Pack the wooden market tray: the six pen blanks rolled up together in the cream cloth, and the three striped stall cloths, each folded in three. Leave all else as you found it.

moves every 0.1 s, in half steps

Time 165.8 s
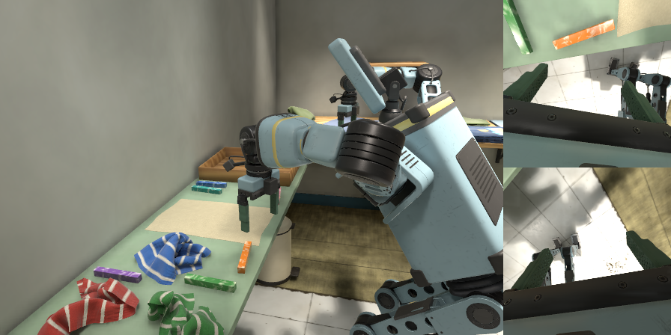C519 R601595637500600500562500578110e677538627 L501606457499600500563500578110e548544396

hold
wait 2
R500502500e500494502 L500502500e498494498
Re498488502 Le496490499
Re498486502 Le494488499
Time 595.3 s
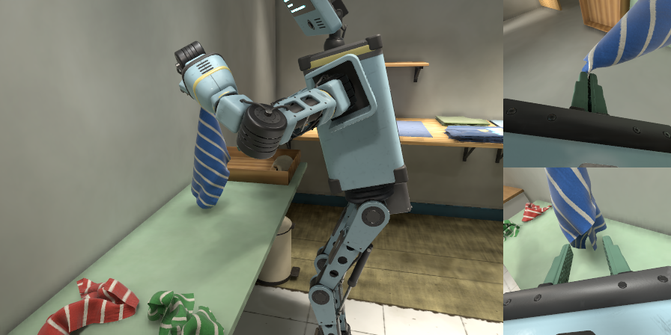C519 R486590562418535455452501588046e527574664 L456533543495550587445571456001e503545445

hold
hold
hold
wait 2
R500504500500498502500 L500492500
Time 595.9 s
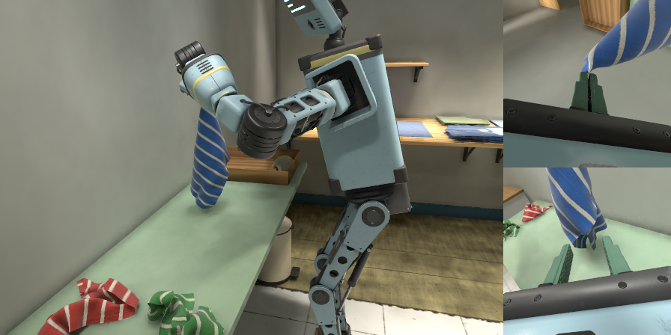C519 R486590562418535455452501588046e527574664 L456533543495550587445571456001e503545445

R498510500 L500484500
R497516503498496502500 L500478500e495488503
R495518505498494500500 L500472500
R495520505498494502500 L500468500
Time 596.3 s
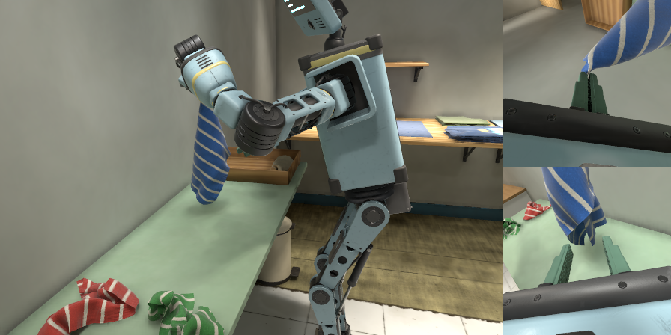C519 R486593563419533452449501586046e529575666 L456528543495550587446571456001e502543446

R495520505498494502500 L500468500
R495520503498494502500 L500470500
R495518503 L500470500
R497516503500496500500 L500476500
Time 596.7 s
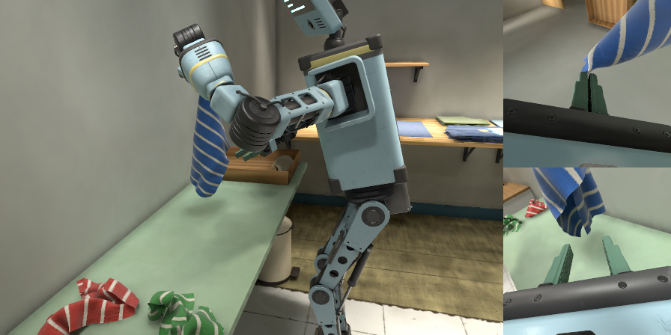C519 R485598564420531449446500584046e532577669 L457522543495550587445571456001e499541449

R498510502500496500500 L500484500
L500492500
hold
hold
hold
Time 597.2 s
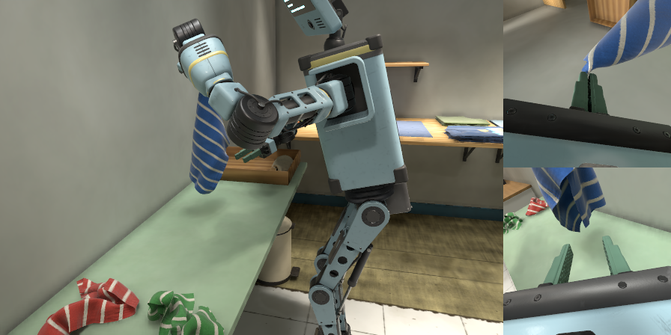C519 R484599564421531447445500583046e532577670 L457519543495550587445571456001e498540449

hold
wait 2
R492502493498508502495
R484502483498516502500e488520462
R478502474498524502500e481526441
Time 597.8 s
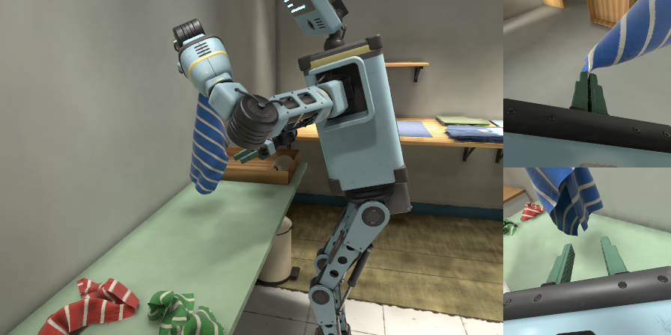C519 R482599562417530454452500588041e531579666 L457519543495550587446571456001e498540449

R473502471498530502500
R471502471498532502500
R470502474498530502500
R467504478498518502500
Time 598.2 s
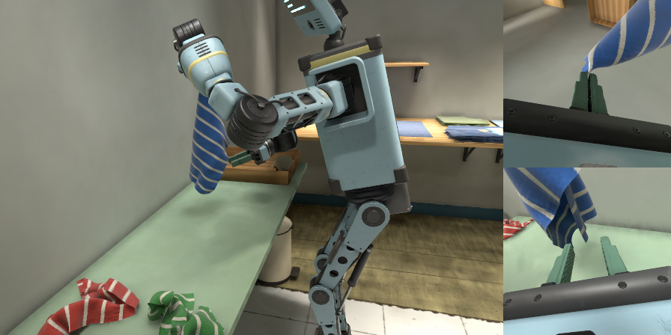C519 R476600555408528473472501596041e529586649 L457519543495550587445571456001e498540449

R464508483500506500500
R457508489e486488484
R457506491e485486489
R468506493e492490491
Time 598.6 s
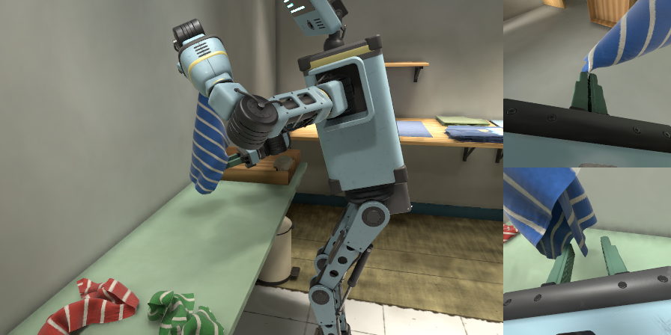C519 R466602553407528474473501596041e527585644 L457519543495550587446571456001e498540449

R478506494 L500500500
hold
R498502498
R500500500
hold
R500498500500500500460
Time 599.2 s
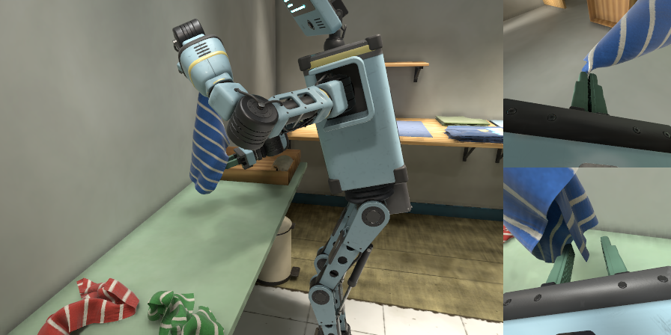C519 R464602553408528474473501596041e526584643 L457519543495550587446571456001e498540449

hold
R500500500
hold
hold
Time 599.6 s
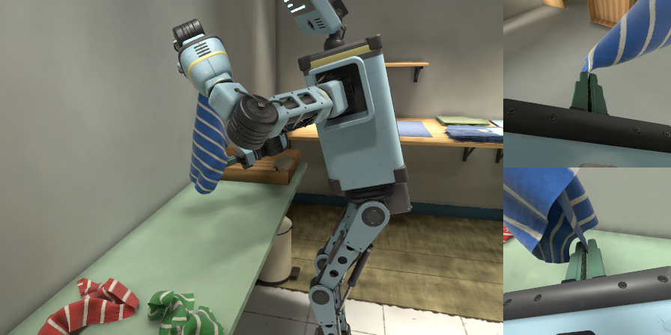C519 R464602553408528474473501596002e526584643 L457519543495550587445571456001e498540449

hold
hold
hold
hold
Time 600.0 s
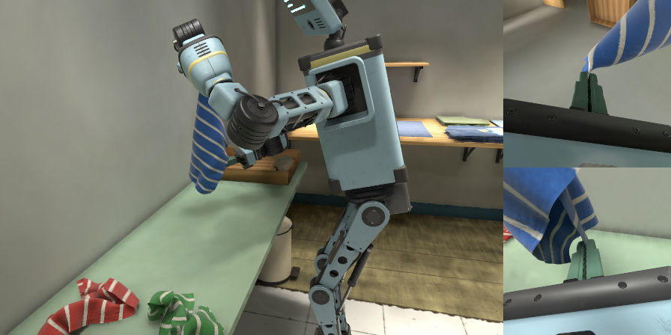C519 R464602553408528474473501596002e526584643 L457519543495550587445571456001e498540449

hold
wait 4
R499498504502498498500 L498502498499494496500
R498494509503494493500 L495506497500486490500
R497492513504492491500 L495508497498480482500
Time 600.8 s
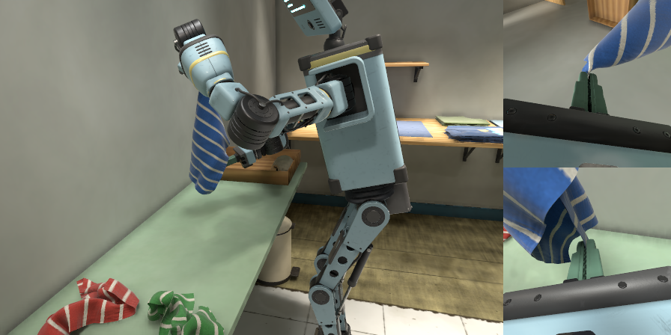C519 R464601554409530472471500596002e526583645 L456520543492550586451573453001e499540449

R495492515506492489500 L495512495497478478500
R493492516505490487500 L495512495499476478500
R494490518505490487500 L493510495499474478500
R496490517505490487500 L493512495497474478500
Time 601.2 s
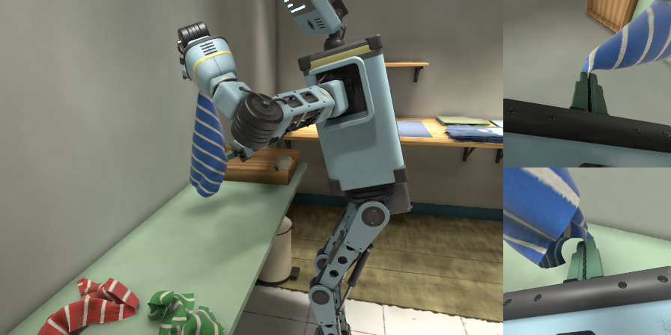C519 R463599557414540468465500594002e524577651 L455522542486553584473579445001e501539447

R496490517505490487500 L495512495497474478500e510488490
R495490515506490489500 L494510493499474478500
R496490517506490489500 L494512491499474478500
R496490517505490487500 L494514493497474478500
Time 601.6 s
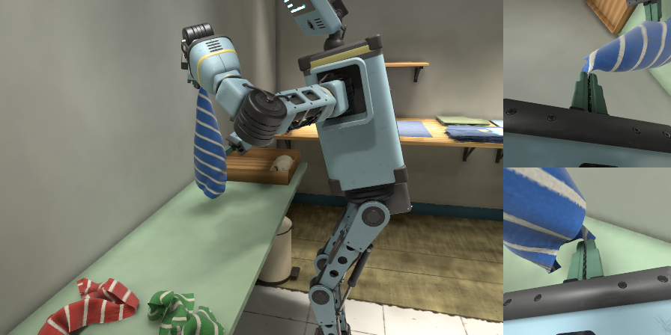C519 R462597561421549464458500591002e522571656 L453525540479557580499581442001e503537445

R496490517505490487500 L495512495497474478500
R497490517507490486500 L495512495497474476500
R497490517508490488500e490456519 L494512493497474476500
R495490515508490488500 L494512493499474478500
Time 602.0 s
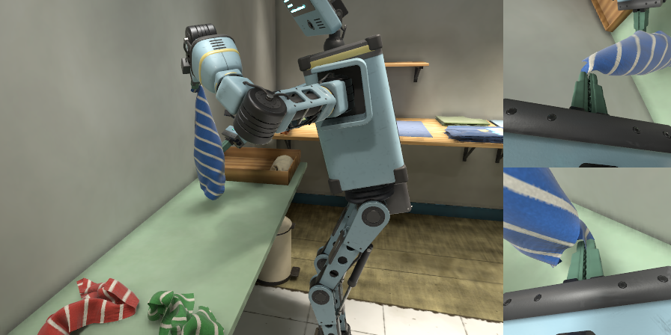C519 R461595565429558461451500587002e520562661 L452528539474562574525578443001e502536445

R495490515508488488500 L495512495499476478500
R495490515508488490500 L494512493497476478500
R495490515508490490500 L494512493497474478500
R497490515510488490500 L494514493499472478500
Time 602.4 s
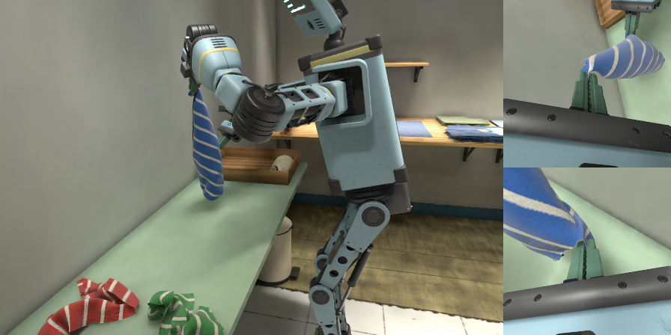C519 R460593568437566459444499583002e519554664 L451531538471568568548571449001e502535446

R497488515510488490500 L494514493500472480500
R497488515508490490500 L492514491500472482500
R497488515508490490500 L490514492503472483500
R496488517508488490500 L490516492503470485500
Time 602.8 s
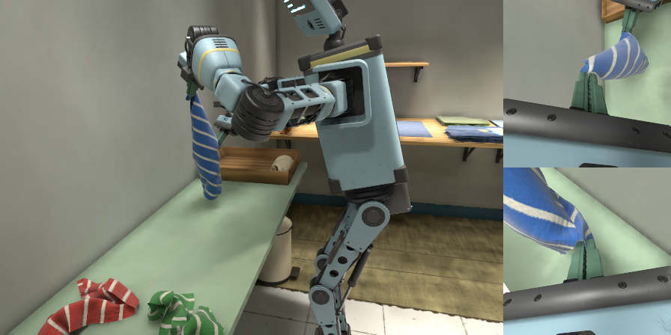C519 R459590572446573459438498578002e518547666 L449534536468572562568563462001e501535446

R496488517508488490500e497464505 L490518490503470485500
R496490517510490490500 L490516490503470483500e503494497
R495488515510490490500 L490516490503470483500
R497486515508488490500 L490514490503470485500
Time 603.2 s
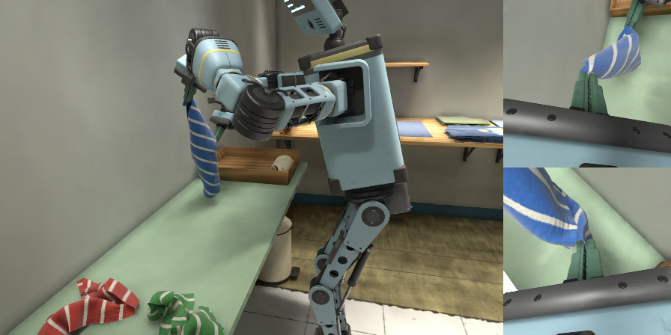C519 R458587576455580460431498573002e517539666 L447537534463575555582554481001e502534446

R497492517508488490500 L490518492503470485500
R496488517508490490500 L488516492503470485500
R496488517510490490500 L490516490503470485500
R495488515510488490500 L490516490504470483500
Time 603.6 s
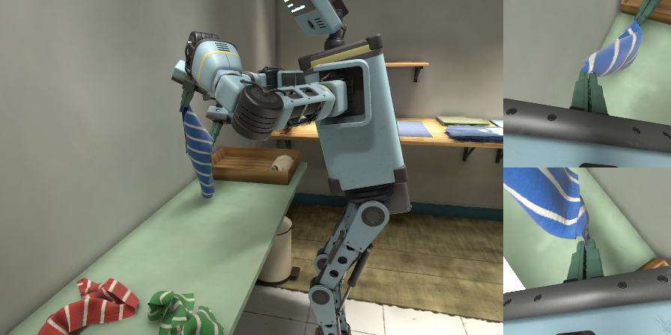C519 R457584579465586462425499566002e517536666 L445541532460578548590544503001e501535446

R497486513509488492500 L490516490504470483500
R499488513511490494500 L490516490503470485500
R499488513514490497500 L492516491503470485500
R497486513514490499500 L492516491503470485500
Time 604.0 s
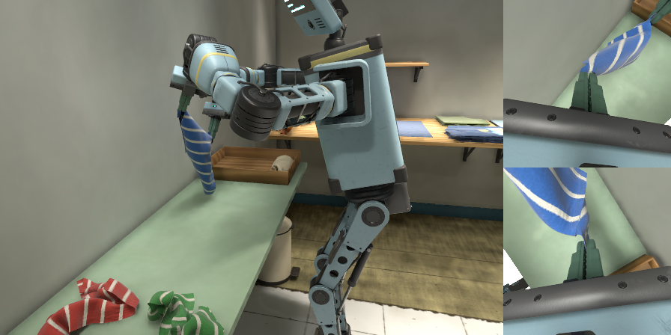C519 R457582582473590466420498560002e516533663 L442545530460582542591532525001e500535448

R497488513514492497500 L492516490503470483500
R499488513514492497500 L490516490503470483500
R498488511514490499500 L490518490503470485500
R496488511514490499500 L490520490501468485500
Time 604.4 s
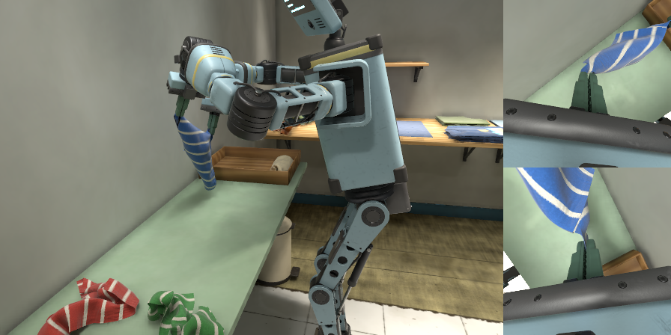C519 R456579585476594474416493553002e515529661 L440549528461586534586520546001e498535450

R497488513516492499500 L490522490501468485500e491496508
R497486513516492499500 L487524488499468488500
R498488511514492497500e497476484 L487526486499468488500
R498486511514490499500 L487528488499470488500
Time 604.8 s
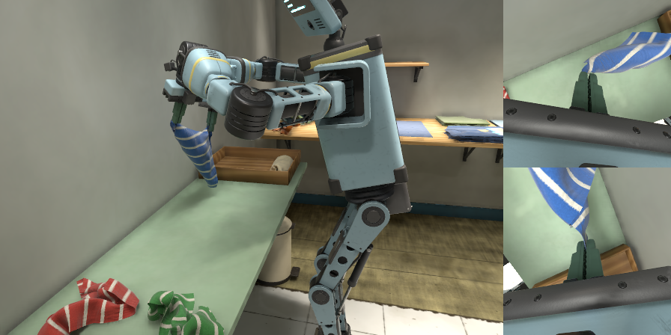C519 R456576588479596483412489547002e514524657 L438554525463590525574512567001e496535451

R497488513514490499500 L487528488499470488500
R497488513514490497500 L488528490499468488500
R497488513514492497500 L487528488499468488500
R496486511514492499500 L487528488499468488500
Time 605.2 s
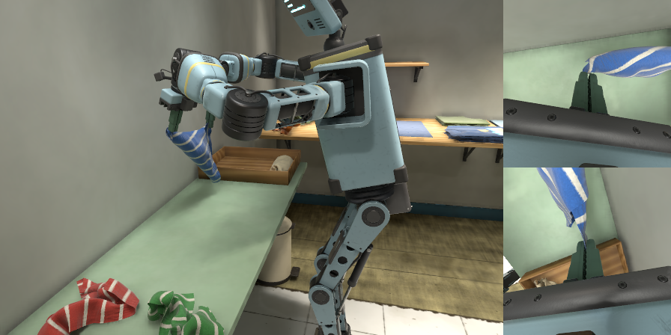C519 R455573591482598492409486539002e514521654 L435560523467593517557505582001e494537454

R496486511514490499500 L487526488499468488500
R499486513516490499500 L487526488499468488500
R499488513514492499500 L490526490498470490500
R498490509512494499500 L492522491498476492500
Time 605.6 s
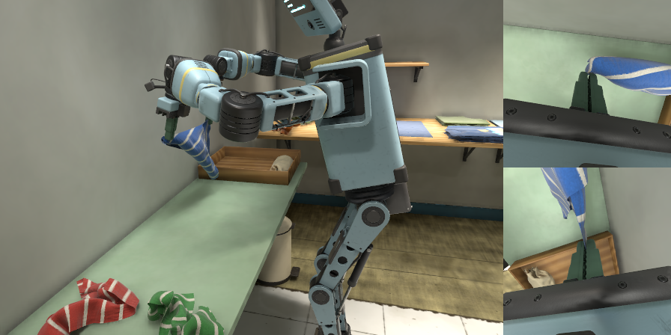C519 R454570593483598502406483531002e513518651 L432566520473596509536502593001e491538457

R497494507508496498500 L494514493501482494500
L495506497
hold
hold
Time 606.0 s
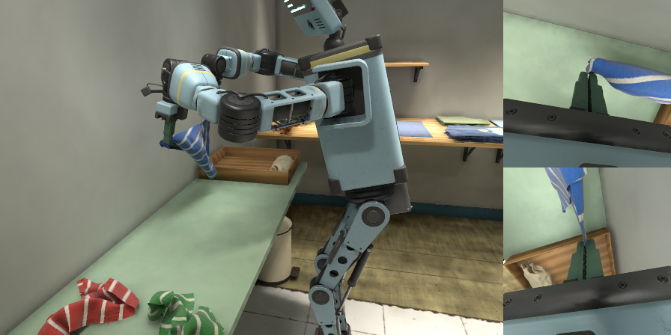C519 R454569594484599505406483529002e513517650 L431568519475597507528500596001e491539458

hold
hold
hold
hold
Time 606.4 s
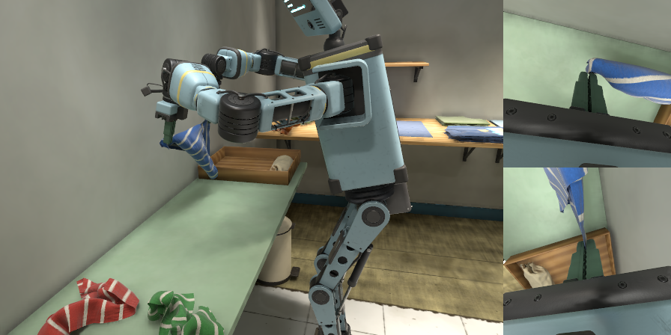C519 R454569594483599505406483529002e513517650 L431568519475597507528500596001e491539458

hold
hold
hold
hold
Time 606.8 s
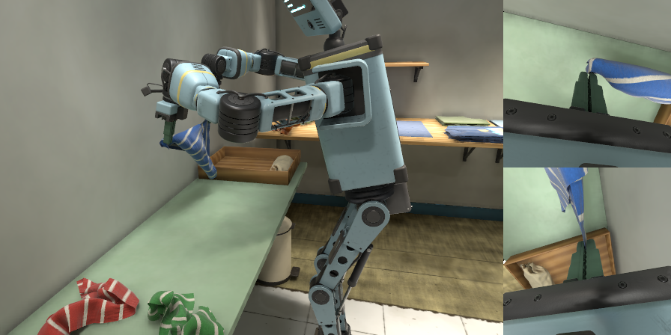C519 R454569594483599505406483529002e513517650 L431568519475597507528500596001e491539458

R500498500500498500500
hold
hold
hold
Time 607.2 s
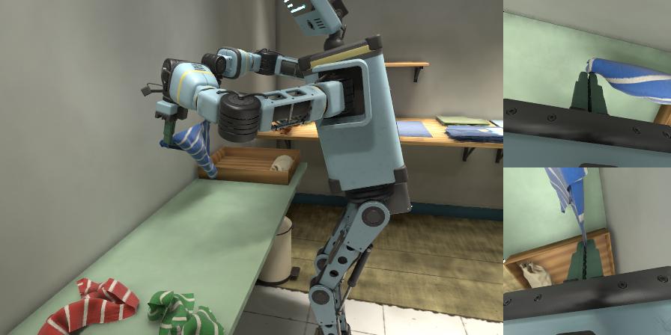C519 R454569594483599505406483528002e513517650 L431568519475597507528500596001e491539458

hold
hold
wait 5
L500500500502498508500
L498500500505498515500
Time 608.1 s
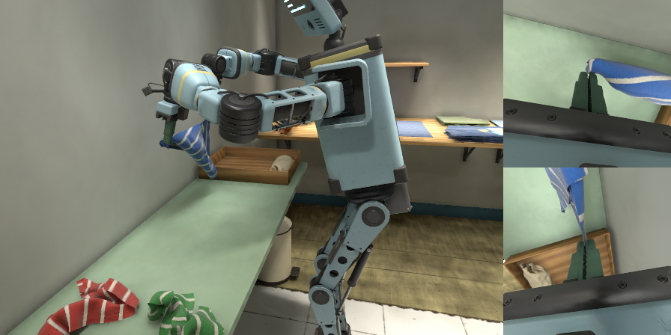C519 R454569594484599505406483528002e513517650 L431568520471595508527501596001e491539457

R500500500 L498500500507500525500
R498500500 L496500499509500531500
L496500501511500532500
L498498502511500534500e537500462
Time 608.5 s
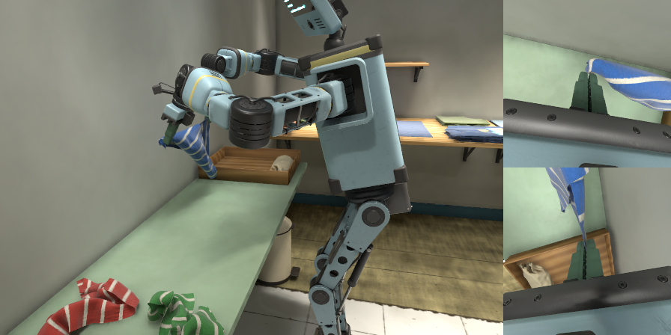C519 R454569594483599505406483528002e513517650 L430568520450585514527500596001e497541450

R498500500 L498498500509500535500
L498498500509500533500
L498496500511500532500
L498496500511500534500
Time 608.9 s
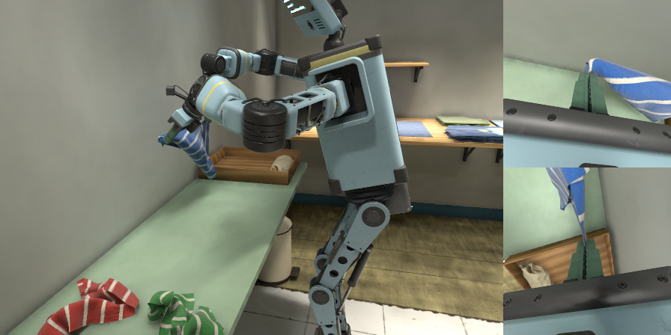C519 R453569594483599505406483528002e513517650 L430567520430568519527500596001e505541443

R498502500 L498496500509500535500
L498496500509500535500
L500496500511502534500
R498500502 L500494500511502534500
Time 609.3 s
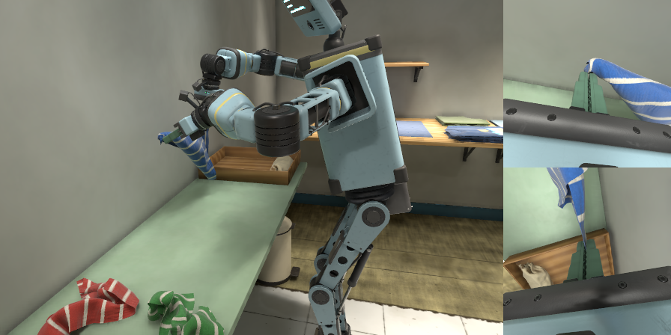C519 R453569594483599505406483528002e513517649 L429566520414546524528500596001e512543439

L500494500509500533500
L500494500509498533500
R498500500 L502492500511500534500
L502492500511500534500
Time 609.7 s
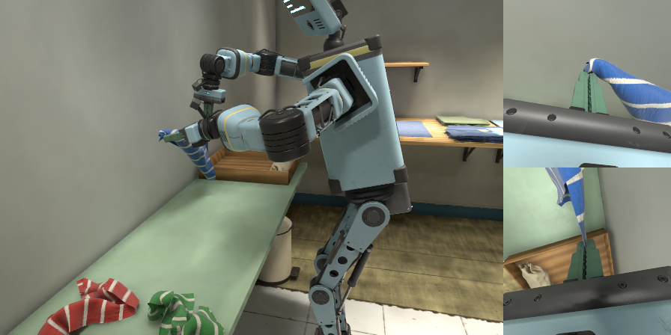C519 R453569594483599505406483528002e513517649 L430565520406521527527500596001e516545436

L502494500508500527500
L502496500504500520500
L500498500502500510500
hold
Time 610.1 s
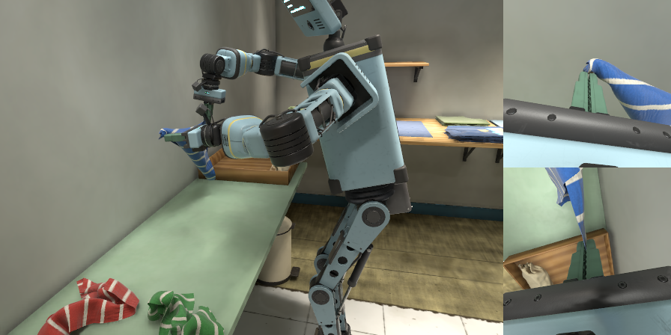C519 R453569594483599505406483528002e513517649 L430564520404509528528500596001e516547436

hold
hold
hold
hold
R507500492500506498500 L498500498497506497500
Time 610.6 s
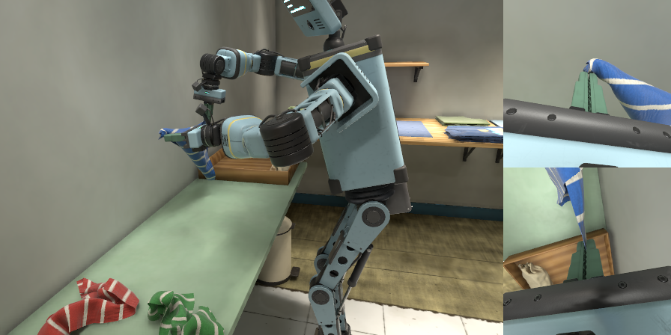C519 R453569594484599505406483529002e513517649 L430565520405509528528500596001e516547436

R517500482500514498500 L497502497496512493500
R525502474497520497500 L496502493494518491500
R530502469497524495500 L496504491491522488500
R534502466496526493500e501492485 L494504491491524486500
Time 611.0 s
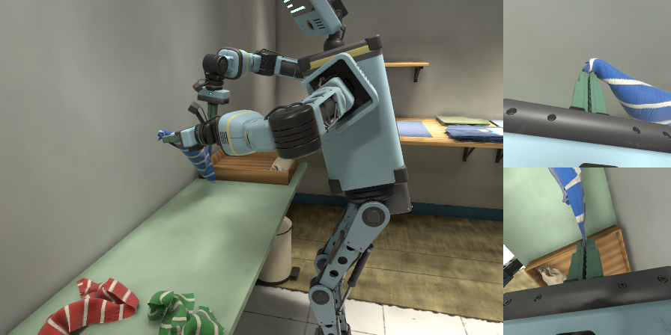C519 R459569588488599505411487544002e512517647 L429565518411519541542502591001e520543434

R534502466496526493500 L494504491491524486500
R532502469495524495500 L496504491491522488500
R530504469495524495500 L496506493491522488500
R527502472497520495500 L496504493494520489500
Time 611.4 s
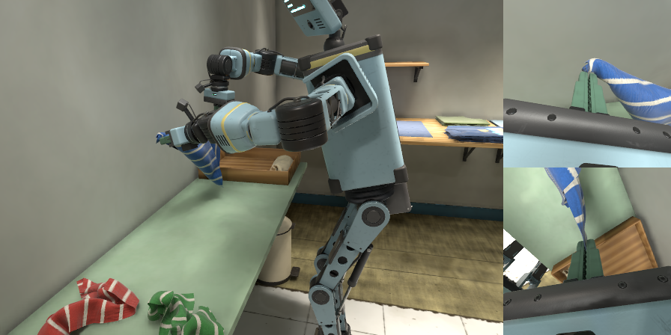C519 R466570581492600504421492560002e512516644 L428566516421530553557503582001e524539432

R522502477497516495500 L499502494494516491500
R518502480497516497500 L499502494494514491500
R519502482497516497500 L497502495494514491500
R521502481497514497500 L497502495494514493500
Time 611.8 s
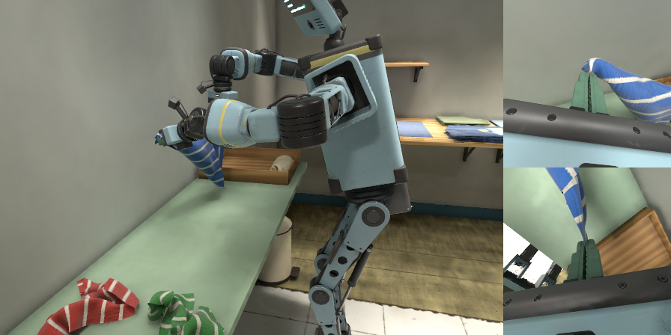C519 R470570576496600502428495569002e511517641 L427566515429537560565503576001e524537432

R520502479497514497500 L499504494494514493500
R520500477497516497500 L499504494494514491500
R523500473497520495500 L499502494494518489500
R528502467497524495500e498496480 L498502492491524488500
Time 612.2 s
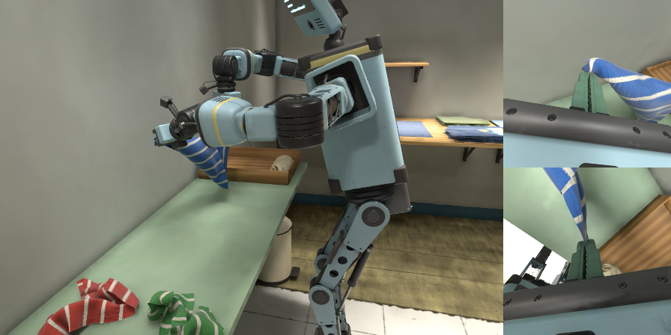C519 R475570571499600500438499579002e511517639 L427567513440545566574501567001e523537432

R529504461495526495500e498498480 L499504494490526490500
R524504458493526495500e498500482 L499504496486526493500
R521504457491526496500 L500504498485524495500
R521504455491526498500 L499504496485524495500
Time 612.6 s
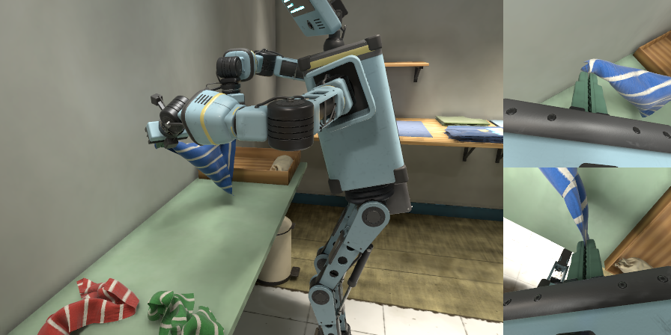C519 R480571561502600495456505589002e511517635 L426568512456555571586503551001e518539434

R521504455491526498500 L499506496487524495500
R519504455491524498500 L499506496486524493500e469500519
R519504455491524498500 L497506495484524493500
R521506455491526498500 L497504495485524495500
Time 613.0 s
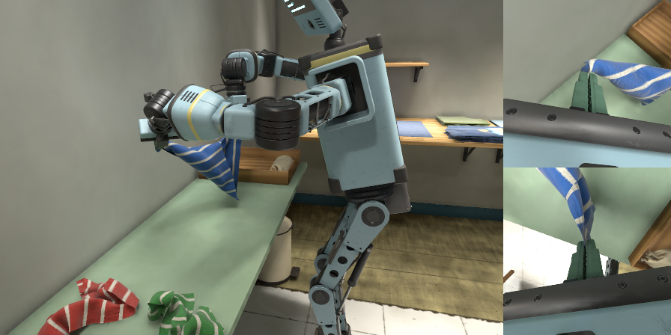C519 R485572551501599489474511596002e510517630 L426569511472564571594503534001e512539438

R519508455491526496500 L499508494485524495500
R519504455491526498500 L499504494485524495500
R519504455491526498500 L499504494484524493500
R519504457491524498500 L499504494486524493500
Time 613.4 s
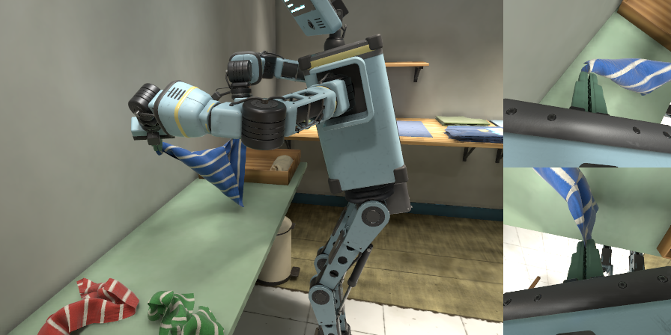C519 R489574541501598482494518598002e510519625 L426570510488573567599502515001e504540444

R515502464493520497500 L499504494489520496500
R509502476496514499500 L497504497491512498500
R505500487498508498500 L500502498496506499500
hold
